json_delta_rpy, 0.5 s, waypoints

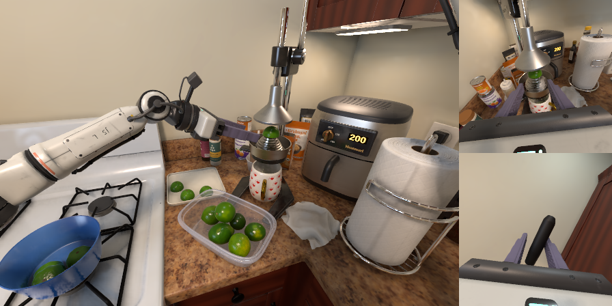R 723 -162 1608, 91 31 26, 22 -91 35, 45. L 661 -55 1172, 41 -82 -39, -89 -45 0, 64. Base. Head 0 29. Camera 161 -1 1378, 88 0 -48, 0 -100 0

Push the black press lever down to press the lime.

{"right": {"position": {"x": -92.7, "y": 67.2, "z": -43.7}, "rotation": {"roll": -20.2, "pitch": -2.0, "yaw": 1.2}}, "left": {"position": {"x": -0.1, "y": 0.7, "z": 0.1}, "rotation": {"roll": 0.0, "pitch": 0.0, "yaw": 0.1}}, "base": {"forward": -0.2, "left": 0.0, "turn_left": 0.0}}
